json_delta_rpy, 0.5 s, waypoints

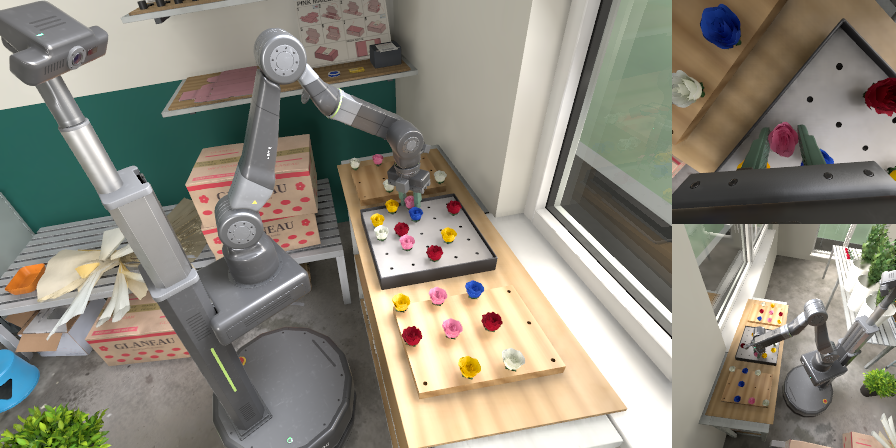R 513 -198 71, 11 3 -99, 26 -97 0, 35. Base. Camera -156 -852 751, 41 67 -62, 79 -60 -12

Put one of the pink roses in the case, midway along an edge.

{"arm": {"position": {"x": 0.1, "y": 0.3, "z": -2.7}, "grip": 0.44}, "base": {"forward": 0.0, "left": 0.1, "turn_left": 0.0}}
